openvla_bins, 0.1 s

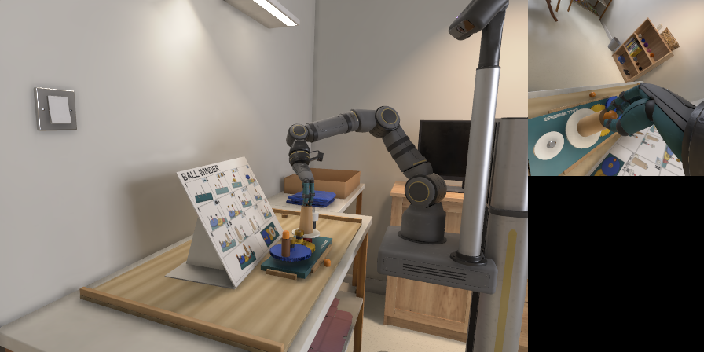R 126 76 1026, -1 99 15, 10 15 -98, 9, tips 13 28 104, 21 51 105, 5 49 104. Base. Camera 391, 1 -99 -15

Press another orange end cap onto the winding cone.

128 128 128 128 128 128 0 127 122 130 129 131 129 128 130 129 128 128 128
